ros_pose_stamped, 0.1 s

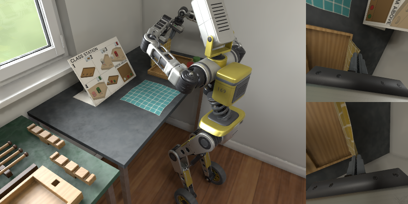R 600 -268 1075, 38 11 -92, 89 24 39, 3. L 535 -31 1075, 37 10 -92, 89 25 39, 3. Base. Camera -477 941 1660, 58 -55 -60, -69 -73 0
right_pose: {position: {x: 0.5999, y: -0.2685, z: 1.0749}, orientation: {x: 0.596, y: 0.777, z: 0.162, w: 0.119}}
right_gripper: {position: 0.0028}
left_pose: {position: {x: 0.5345, y: -0.0307, z: 1.0753}, orientation: {x: 0.593, y: 0.780, z: 0.157, w: 0.119}}
left_gripper: {position: 0.0026}
base: {forward: 0.0000, left: 0.0000, turn_left: 0.000}

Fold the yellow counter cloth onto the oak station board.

right_pose: {position: {x: 0.6044, y: -0.2761, z: 1.0722}, orientation: {x: 0.594, y: 0.776, z: 0.169, w: 0.124}}
right_gripper: {position: 0.0049}
left_pose: {position: {x: 0.5399, y: -0.0395, z: 1.0721}, orientation: {x: 0.592, y: 0.779, z: 0.163, w: 0.124}}
left_gripper: {position: 0.0041}
base: {forward: -0.0001, left: 0.0000, turn_left: 0.000}
